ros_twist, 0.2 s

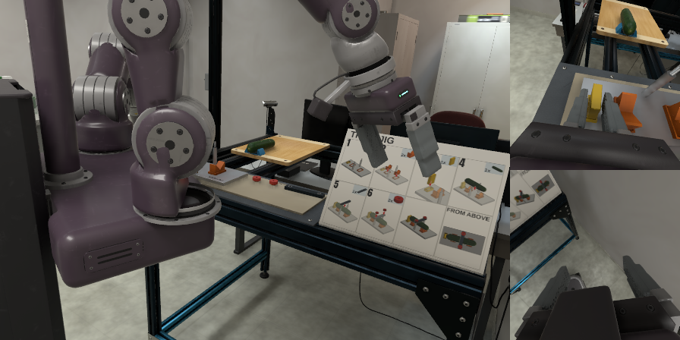R 338 -374 326, 39 -26 -88, -24 -95 18, 94. L 481 659 67, 78 27 -57, 33 -95 0, 26. Base. Camera -165 -671 477, 58 76 -31, 80 -59 4

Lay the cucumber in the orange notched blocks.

right_twist: {linear: {x: 0.000, y: 0.000, z: 0.000}, angular: {x: 0.00, y: 0.00, z: 0.00}}
right_gripper: {position: 0.094}
left_twist: {linear: {x: -0.001, y: -0.005, z: 0.004}, angular: {x: 0.00, y: 0.00, z: 0.00}}
left_gripper: {position: 0.026}
cmd_vel: {linear: {x: 0.000, y: 0.000}, angular: {z: 0.00}}
